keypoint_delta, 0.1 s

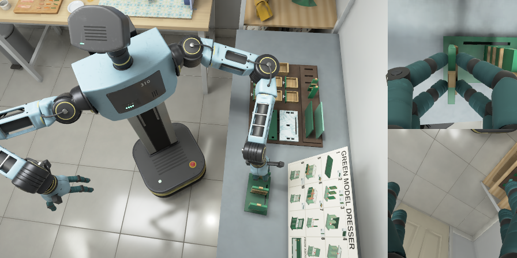R -487 923 196, 0 100 0, 89 0 46, 112, tips 19 -66 131, 19 66 131, -19 66 131, -19 -66 131. L 198 1150 321, 26 96 -6, -21 -1 -98, 6, tips 19 10 131, 19 -12 131, -19 -12 131, -19 10 131. Base. Camera 1261, -7 91 42, 100 7 0

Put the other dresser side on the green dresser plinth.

R500500500 L501501500497500489501500510t500506500i500494500m500494500r500507500 B500500500
